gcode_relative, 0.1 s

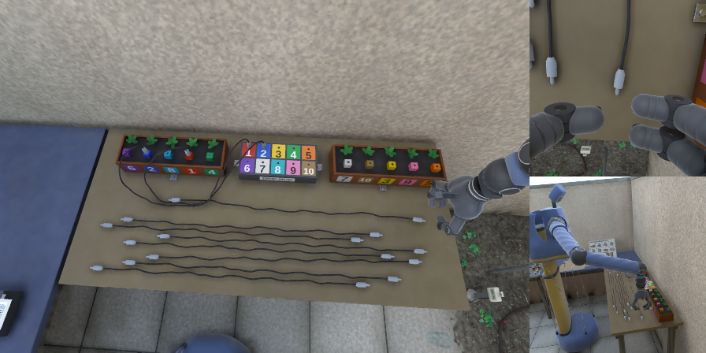R 683 -774 102, 0 1 -100, 100 -3 0, 22, tips 0 -23 159, 15 21 160, -15 22 160. Base. Camera 423 -278 927, 40 2 -91, 2 -100 -1

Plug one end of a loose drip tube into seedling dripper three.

G91 G1 X0.1 Y-0.2 Z-3.6 A0.0 B0.0 C0.0 S22.5
